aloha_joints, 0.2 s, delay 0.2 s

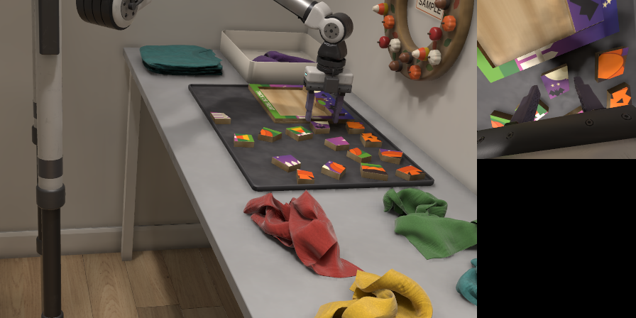R joints -47 103 110 94 78 69 -123, 778 35 43, 0 0 -100, 99 -17 0, 58. Torso joints 594. Base. Camera 53 -1532 663, 29 87 -41, 96 -27 11
[-0.828, 1.801, 1.921, 1.648, 1.359, 1.213, -2.140, 0.53, 0.594, 0.000, 0.000, 0.000]

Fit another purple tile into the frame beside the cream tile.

[-0.821, 1.782, 1.941, 1.641, 1.377, 1.195, -2.142, 0.53, 0.594, 0.000, 0.000, 0.000]
